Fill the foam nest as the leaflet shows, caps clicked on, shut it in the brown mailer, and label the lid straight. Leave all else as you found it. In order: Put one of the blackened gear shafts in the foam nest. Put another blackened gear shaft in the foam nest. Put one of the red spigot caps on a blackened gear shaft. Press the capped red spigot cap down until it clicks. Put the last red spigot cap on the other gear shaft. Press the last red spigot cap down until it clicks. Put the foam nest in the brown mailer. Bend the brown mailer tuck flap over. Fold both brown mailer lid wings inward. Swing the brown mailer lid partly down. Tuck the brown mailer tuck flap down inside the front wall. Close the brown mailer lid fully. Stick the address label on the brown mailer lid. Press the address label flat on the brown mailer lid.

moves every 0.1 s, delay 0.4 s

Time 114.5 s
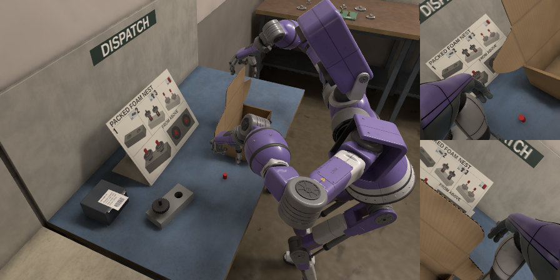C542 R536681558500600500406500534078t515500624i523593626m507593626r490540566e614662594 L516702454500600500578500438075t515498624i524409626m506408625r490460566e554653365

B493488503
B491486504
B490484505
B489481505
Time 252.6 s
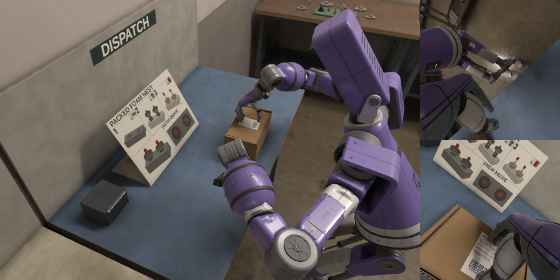C542 R542712518519598492409520537060t515509625i521585625m504584625r487585622e616685551 L523702422471577557413454519005t515468625i516439625m507457574r490460566e543661336

R519501492i499498500
R517501493
R511500496
R504500498i500499500
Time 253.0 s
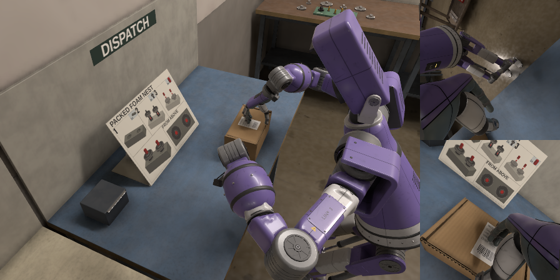C542 R551712515518598493409520537061t515509625i521585625m504584625r487585622e621685553 L523702422471577557413454519005t515468625i516439625m507457574r490460566e543661336

Ri501500500
Ri501501500
R500498500
R501486500i500501500e497491502
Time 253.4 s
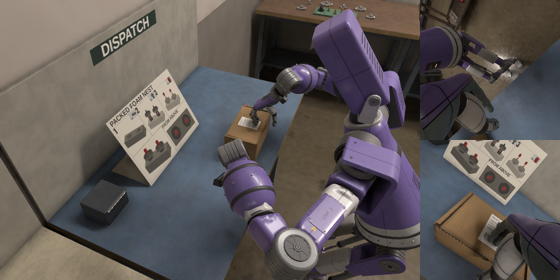C542 R557712512519598493409520537060t515509625i520583625m504584625r487585622e624685554 L523702422471577557413454519005t515468625i516439625m507457574r490460566e543661336

R502474500499498500500e498479505
R504469503497489501500e510475508
R507467508495478503500e524479508
R515468519495474506500e541486507
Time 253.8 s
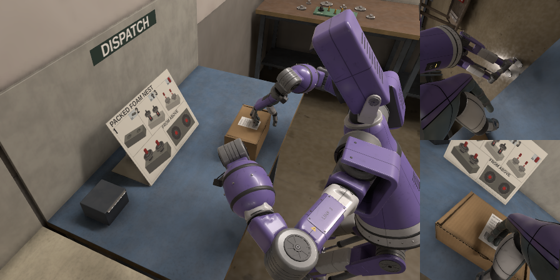C542 R558711512519598492409521537060t515509625i521584625m504584625r487585622e624685554 L523702422471577557413454519005t515468625i516439625m507457574r490460566e543661336

R521468528497473510500e552488504
R517470521502477513500
R509473509506483514500 L500500500
R503484502505490509500
